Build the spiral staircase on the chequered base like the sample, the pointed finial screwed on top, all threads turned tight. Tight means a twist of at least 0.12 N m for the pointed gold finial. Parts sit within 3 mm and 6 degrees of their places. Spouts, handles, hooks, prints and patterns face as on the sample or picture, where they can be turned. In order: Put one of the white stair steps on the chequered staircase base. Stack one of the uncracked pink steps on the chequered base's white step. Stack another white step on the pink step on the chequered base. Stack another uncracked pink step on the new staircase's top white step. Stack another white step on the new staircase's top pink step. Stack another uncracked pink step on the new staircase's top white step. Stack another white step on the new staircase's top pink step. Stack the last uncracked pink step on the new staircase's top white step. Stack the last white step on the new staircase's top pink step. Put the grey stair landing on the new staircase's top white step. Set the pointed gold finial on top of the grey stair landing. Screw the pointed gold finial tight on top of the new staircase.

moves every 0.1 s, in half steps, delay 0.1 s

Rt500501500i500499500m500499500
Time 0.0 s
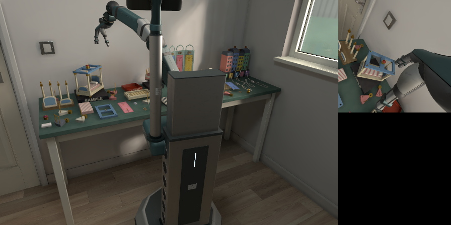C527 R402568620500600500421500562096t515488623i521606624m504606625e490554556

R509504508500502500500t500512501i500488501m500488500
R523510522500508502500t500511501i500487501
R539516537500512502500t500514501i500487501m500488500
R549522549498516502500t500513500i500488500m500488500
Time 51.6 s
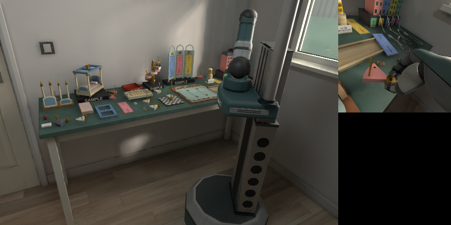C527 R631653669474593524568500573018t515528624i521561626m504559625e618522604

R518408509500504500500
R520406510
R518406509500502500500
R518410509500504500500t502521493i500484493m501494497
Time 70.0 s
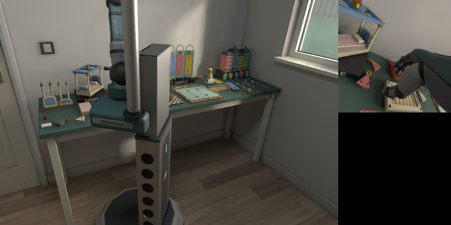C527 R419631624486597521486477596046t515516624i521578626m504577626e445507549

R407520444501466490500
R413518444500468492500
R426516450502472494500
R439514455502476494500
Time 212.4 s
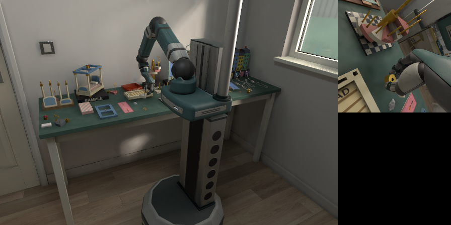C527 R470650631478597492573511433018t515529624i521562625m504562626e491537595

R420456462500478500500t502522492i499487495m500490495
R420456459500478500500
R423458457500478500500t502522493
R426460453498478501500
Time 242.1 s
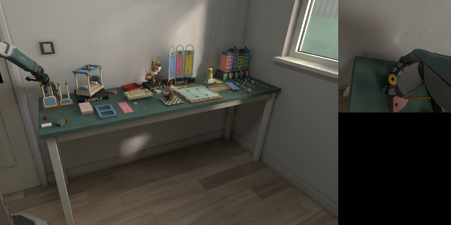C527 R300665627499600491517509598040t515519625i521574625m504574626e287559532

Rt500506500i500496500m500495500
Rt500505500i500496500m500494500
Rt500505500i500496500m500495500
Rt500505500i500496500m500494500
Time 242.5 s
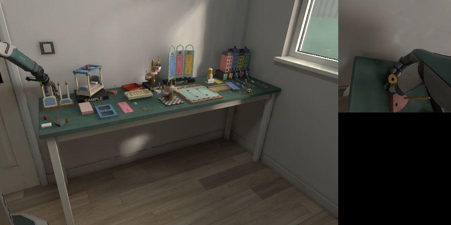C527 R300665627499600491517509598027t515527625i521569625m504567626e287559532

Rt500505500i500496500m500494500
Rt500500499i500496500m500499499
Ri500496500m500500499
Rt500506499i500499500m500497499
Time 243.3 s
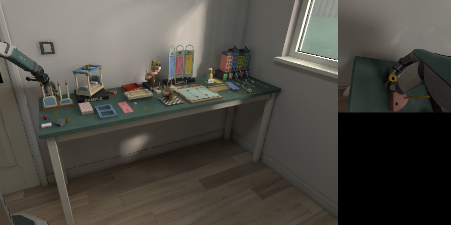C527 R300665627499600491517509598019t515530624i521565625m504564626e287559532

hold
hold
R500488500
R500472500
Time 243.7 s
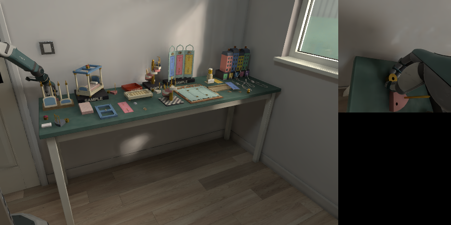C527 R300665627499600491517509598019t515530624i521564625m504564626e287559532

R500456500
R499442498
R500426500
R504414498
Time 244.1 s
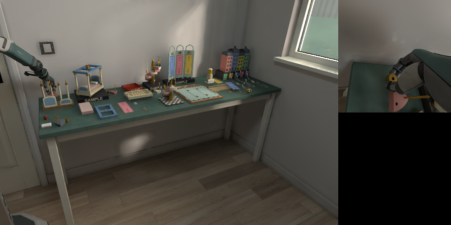C527 R300654627499600492517509598019t515530624i521564625m504564626e287553530

R517408490500504500500
R531404482500506500500
R535402480498506501500
R536406477498506501500m500492497
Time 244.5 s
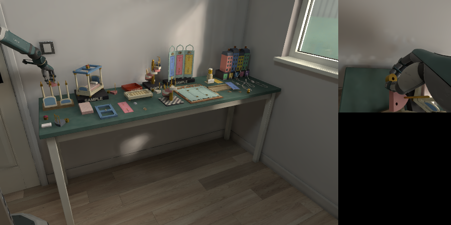C527 R305633625498600492520508598019t515530624i521564625m504564626e287540524

R551426468500510500500t501519494i500489497m500491497
R569450454500512500500t501517495i500491497m500492497
R580470444498514501500
R585484440498516501500
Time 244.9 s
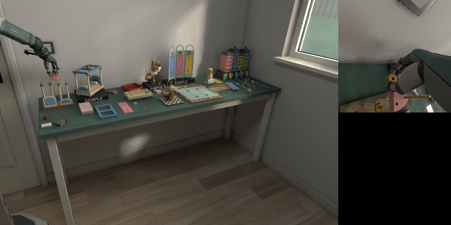C527 R317619617498600492528508596018t515530624i521564625m504564626e291529516

R583492436500516500500
R583492430500516500500
R579492427500518500500
R576492424500518500500t501518494i499491497m501491496
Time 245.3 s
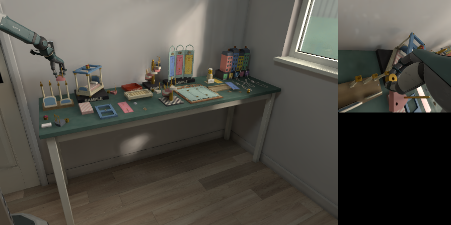C527 R335617602496600492540508591018t515530624i521564625m504563626e296522508

R575492423498516501500t501517495m501492497
R573490419497516499500i499492498
R568490417500518500500
R565492414500518500500
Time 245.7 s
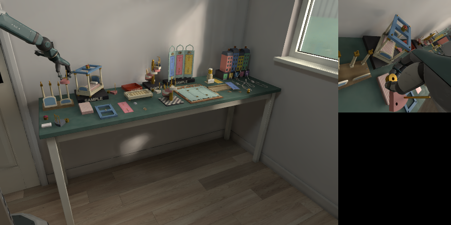C527 R350615585495600493552509585018t515530624i521564625m504564626e301516499

R561492411498518501500t501519494i500490497m500491496
R558490408498518501500t501518494
R554490406500518500500t501520494i500489497m500490496
R551490405500518500500t501523492i499488496
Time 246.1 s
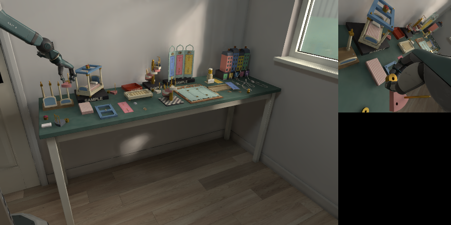C527 R363613566494600493564509577018t515530624i522564625m504563625e303511489

R546490403500520500500t502524492i499487496m501489496
R541490401498520501500
R537490398498518501500t502523492m501489495
R535490397499520498500
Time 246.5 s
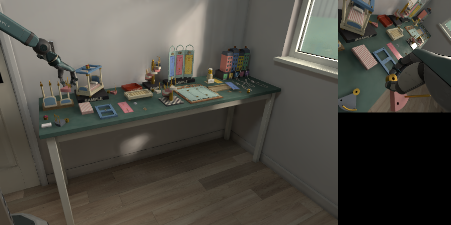C527 R372611545493600494575509566017t515531624i522563625m504564626e303506479

R529490399500520500500
R523492404498518501500
R517492416498516501500
R512494429500514500500
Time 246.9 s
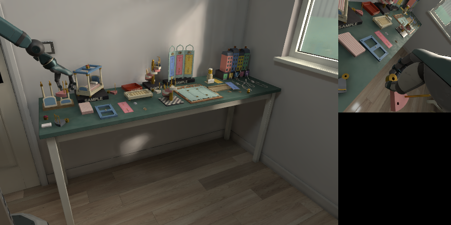C527 R377609524492600496583509555017t515531624i522563625m504564626e300502469

R508494444500510500500
R506496460498506501500t501516495i499492497m500491496
R504498479498504501500
R503498492
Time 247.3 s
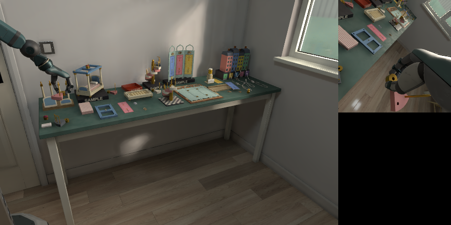C527 R378608514492600496587509548018t515531624i521564625m504564625e297500464

hold
hold
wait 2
R500500500 B499500501
B496500506
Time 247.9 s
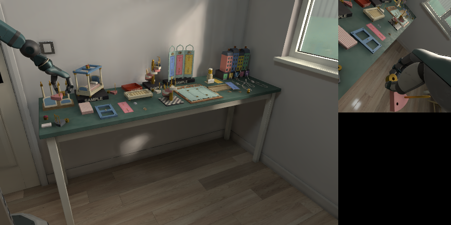C527 R378608513492600496587509548018t515531624i521564625m503563625e297500464

B492500513
B487500519
B483500525
R500500500 B479499531
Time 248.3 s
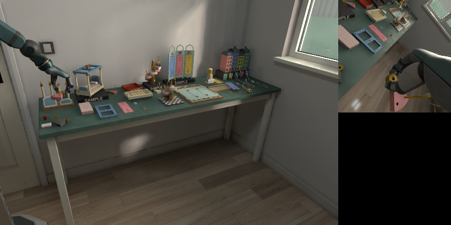C527 R378608514492600495585509551018t515531624i521564625m503563625e298500462

B475499537
B471499541
R500500500 B467499546
B464498553
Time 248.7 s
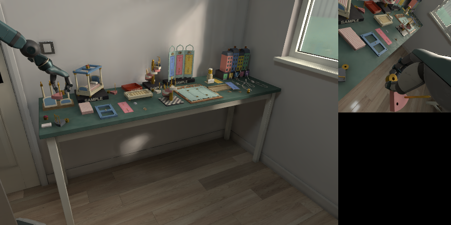C527 R376608516493600495579509560018t515531624i521564625m503563625e303500456

B461498559
B458498562
B455497566
R500500500 B453497571
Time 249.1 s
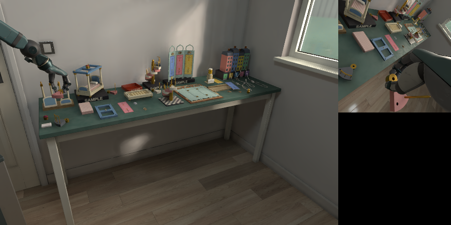C527 R373608519494600493567509573018t515531624i521564625m503563625e312500447

B451497573
B449496576
B447496579
B446496579
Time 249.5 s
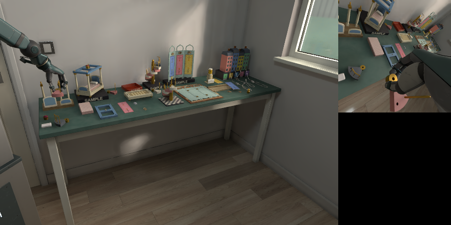C527 R367608522495600492549509587018t515531624i521564625m503563625e324500438

R500500502 B445496581
B444495583
Rt500516495m501490496 B444495583
B444495581
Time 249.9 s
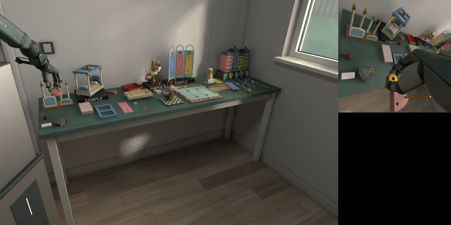C527 R361608524498600491525509596018t515531624i521564625m503563625e341500432

B445495580
B446495579
B447496577
B448496575
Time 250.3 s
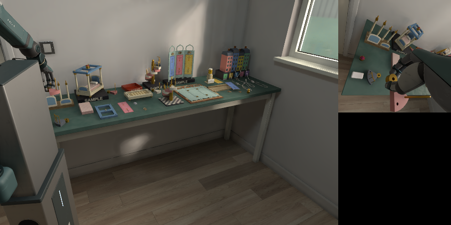C527 R355608524500600491500509600018t515530624i521564625m504563625e358500430

B450496574
B452496571
B455496566
B457497562
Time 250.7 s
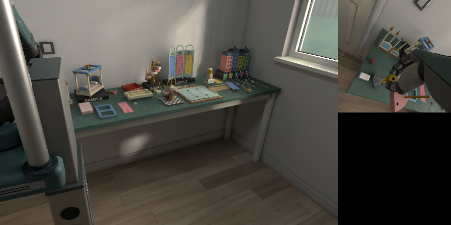C527 R349608523502600491477509597018t515530624i521564625m504563625e375500432

B460497557
B463497553
B467497547
B471498539
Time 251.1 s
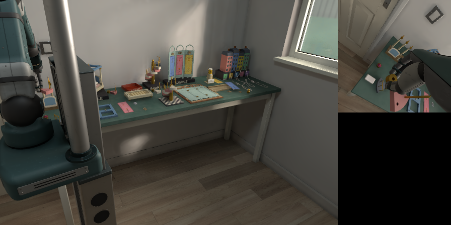C527 R344608521504600492459509591018t515530624i521564625m504563625e387500436

R500500500 B474498533
B478499528
B482499522
B486499517
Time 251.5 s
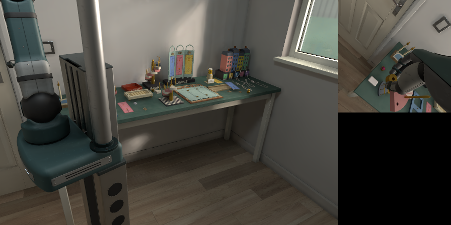C527 R342608519505600492448509585018t515530624i521564625m504563625e395500440

R500498500 B490499512
B495499507
B497499503
B493499504
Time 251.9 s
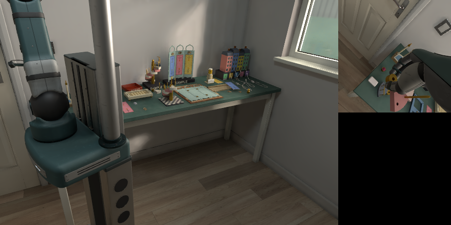C527 R342608520505600492445509583018t515530624i521564625m504563625e398500443

R500500500 B483499505
B472499503
B462500498
B454500497
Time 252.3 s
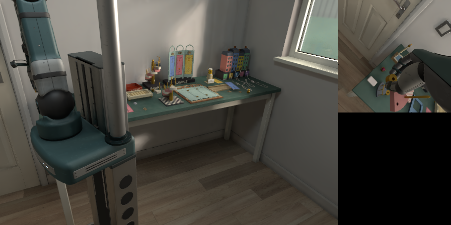C527 R344608522505600493443509581018t515530624i521564625m504563625e402500447

B446500499
B441500501
B437501502
B435501503
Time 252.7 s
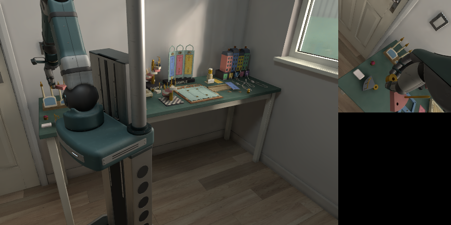C527 R359608537505600493441509580018t515530624i521564625m504563625e418500463

B434501506
B435501507
B437501507
B442501507
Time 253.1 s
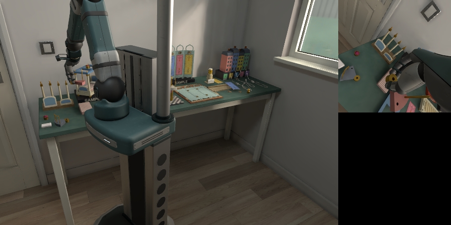C527 R377608556505600493439509579018t515530624i521564625m504563625e438500483

B448501508
B455501508
B464501507
B473501506
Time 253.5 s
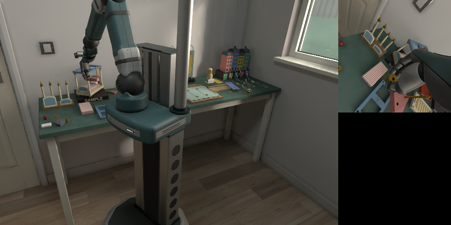C527 R391608572506600493438509578018t515530624i521564625m504563625e453500500

B483501505
hold
hold
hold
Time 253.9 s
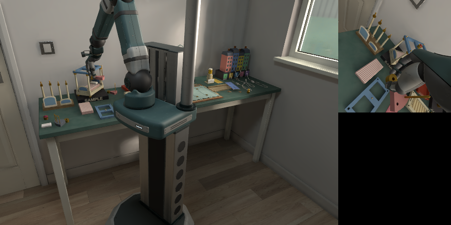C527 R396608577506600493437509577018t515530624i521564625m504563625e459500506

hold
hold
B500500498
B500500491
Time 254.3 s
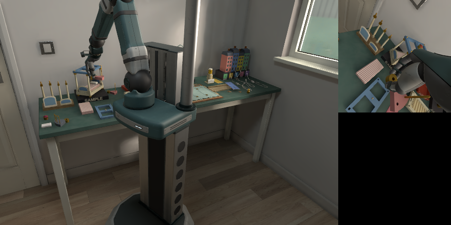C527 R395608577506600493437509577018t515530624i521564625m504563625e458500506

B499500480
Rt501516495i499493498m501489495 B498500469
B498500459
B498500451
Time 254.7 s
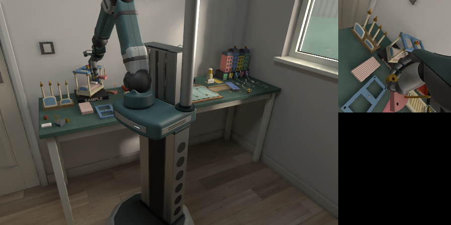C527 R400608582505600493441509580018t515530625i521564625m504563625e459500508

R500500500 B498500443
B497500437
R503500501 B497500431
B497500427
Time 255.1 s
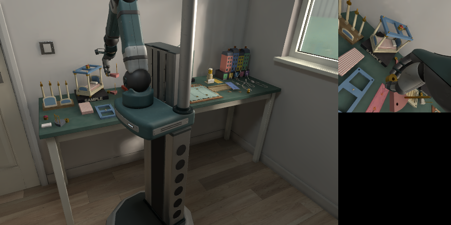C527 R417608596504600492456509589018t515530625i520564625m504563625e462500513

B496500424
B496500422
B497500421
B497500423
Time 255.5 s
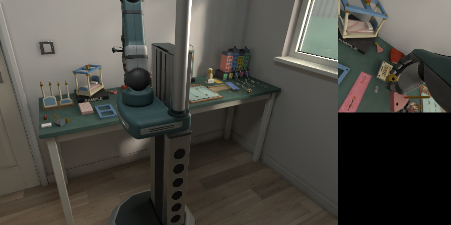C527 R444608610502600491478509597018t515530625i520564625m504563625e468500519

B497500425
B497500430
B497500435
B497500441
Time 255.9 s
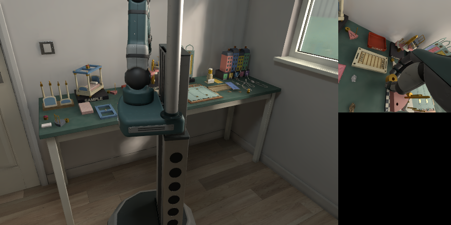C527 R472608618500600491501509600018t515530625i520564625m504563625e475500523

B497500448
B498500457
R500498500 B499500467
B499500476
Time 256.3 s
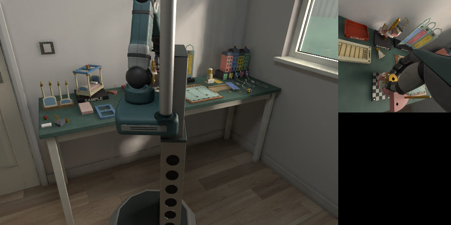C527 R493608619498600491517509598018t515530625i520564625m504563625e481500525

B499500486
R500500500
hold
hold
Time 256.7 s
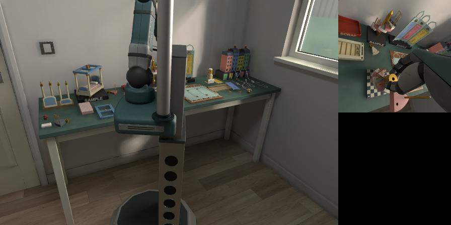C527 R499608619498600491521509597018t515530625i520564625m504563625e482500526

R500500500
hold
hold
R510504511
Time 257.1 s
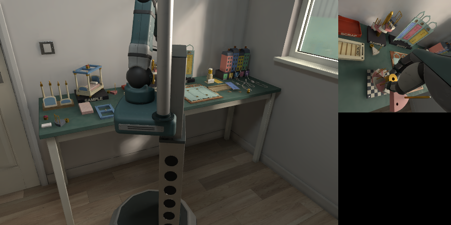C527 R499608619498600491521509597018t515530625i520564625m504563625e482500526

R523510526501500498500
R533516537501500498500
R538518542502502496500
R539516540
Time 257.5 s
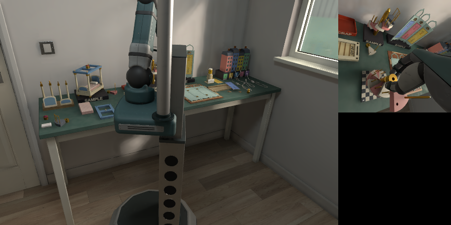C527 R504611625499600491522509597018t515530625i520564625m504563625e484503531

R538514537502500496500t500517495i500492498
R530512529t500516495i500493498
R522508519501500498500
R513504510
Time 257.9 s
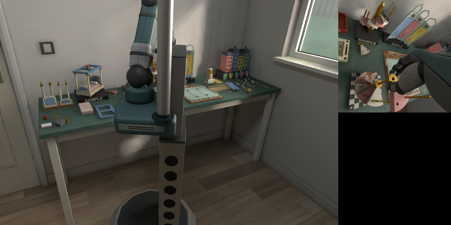C527 R511614633501600492522508597018t515530625i521564625m504563625e488507539

hold
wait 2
R501500498
R501506498
R501508498
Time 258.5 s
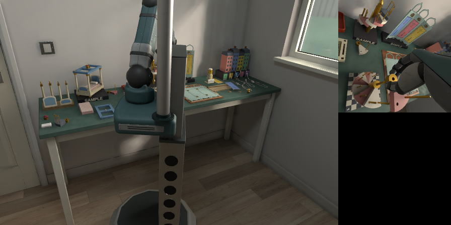C527 R512614634502600492523508597018t515530625i521564625m504563625e488508540

R501510498500502500500
R501510498
R500510500
R500510500
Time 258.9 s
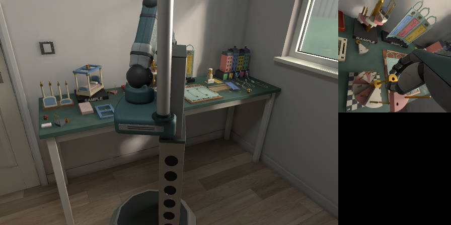C527 R512616633502600492523507597018t515530625i521564625m504563625e489508541

R500510500
R500510500
R498510499
R498506499
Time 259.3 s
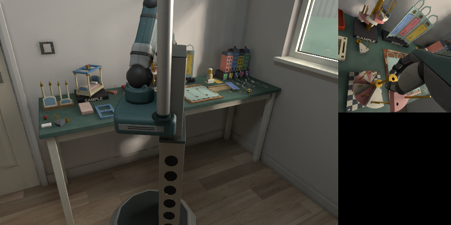C527 R513619633502600492523507597018t515530625i521564625m504563625e489509543

R500502500
hold
hold
R500508500
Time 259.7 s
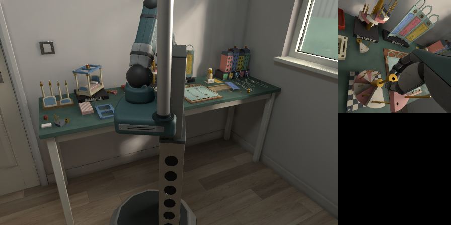C527 R512620633502600492523507597018t515530625i521564625m504563625e489509543

R500518500
R500526500
R500532500501498498500
R498534499
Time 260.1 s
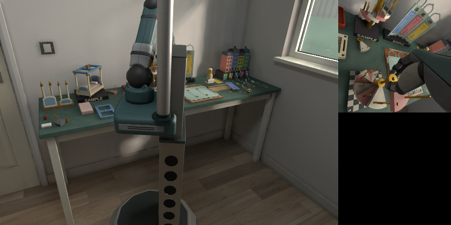C527 R512623633502600492523507597018t515530625i521564625m504563625e490511545

R498532499
R500530500500498500500
R500526500
R500518500
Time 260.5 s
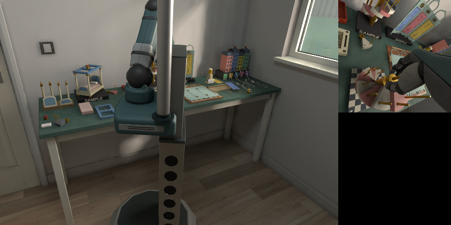C527 R512630633503600492522507597018t515530625i521563625m504563625e491514549

R500512500500500500500
hold
hold
Rt501513497i500495499m501492497
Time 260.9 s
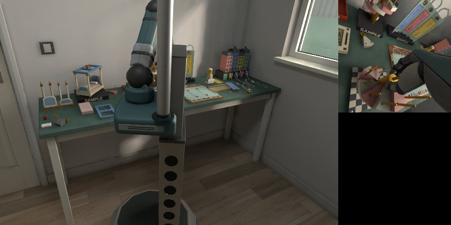C527 R512633634503600492522507597019t515530625i521563625m504563625e491515550

Rt500504499i500498500m500497499
Rt500499500i500501500m500501500
R501502498t500497500i500503500m500503500
Rt500495500i500505500m500505500
Rt500490500i500512500m500511500
Rt500492500i500509500m500509500
